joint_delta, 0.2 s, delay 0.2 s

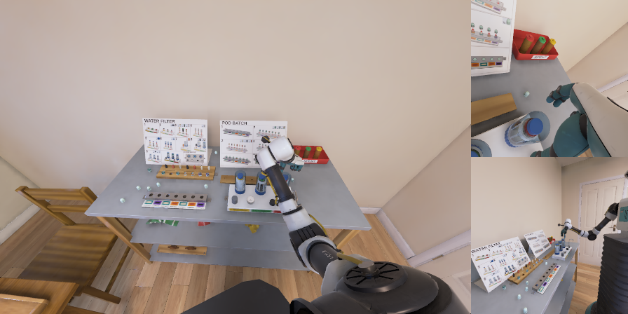R joints 24 22 95 -16 -106 64, 465 -457 191, 1 0 -100, 22 -98 0, 82, tips 14 -2 124, 25 95 125, 7 96 125, -10 41 59, -22 41 54. Torso joints 461. Base. Head -22 40. Camera 70 -37 723, 71 -29 -64, -38 -93 0

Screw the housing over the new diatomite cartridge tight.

R418572705619444416501t502499500i500502500m499500500r500500505l500499504 B500500500 E500500
